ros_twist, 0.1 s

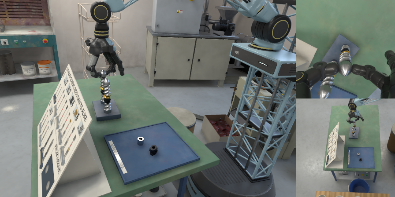R 912 -1 173, 0 0 -100, -78 -63 0, 25, tips 0 -26 158, 30 97 176, 0 22 160, -30 95 176. Camera 948 927 532, -24 -86 -46, -97 24 6

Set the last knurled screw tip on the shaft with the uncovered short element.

twist: {linear: {x: 0.000, y: 0.000, z: 0.000}, angular: {x: 0.01, y: 0.00, z: -0.08}}
gripper: {position: 0.010}
thumb: {thumb_x: 0.000, thumb_y: 0.000, thumb_z: 0.000}
index: {index_x: 0.000, index_y: 0.000, index_z: 0.000}
middle: {middle_x: 0.000, middle_y: 0.000, middle_z: 0.000}
ring: {ring_x: 0.000, ring_y: 0.011, ring_z: -0.001}
